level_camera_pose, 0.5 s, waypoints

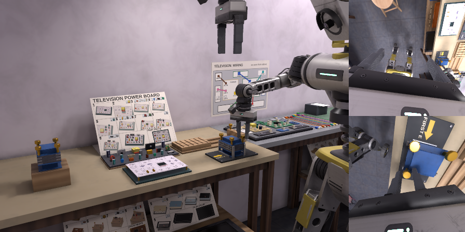R 310 387 1300, 0 100 0, -81 0 59, 28. L 152 -3 834, 0 100 0, -19 0 98, 110. Base. Camera 489, 0 22 98, 100 2 0
R578597575500600500419500559028 L538499458500600500481500598110 B500500500

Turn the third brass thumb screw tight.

R578597575500600500415500447028
